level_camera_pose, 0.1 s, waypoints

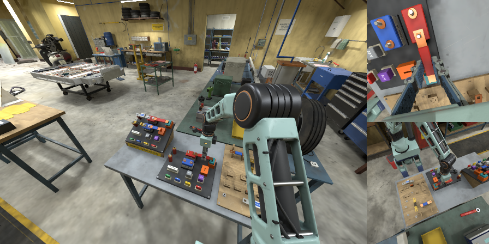R 133 620 493, 1 100 -1, 36 1 93, 22. Base. Camera 691, 0 59 81, 100 0 0
R533655373501600499536501593022 B500500500

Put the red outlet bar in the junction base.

R533655373500600500536500593033
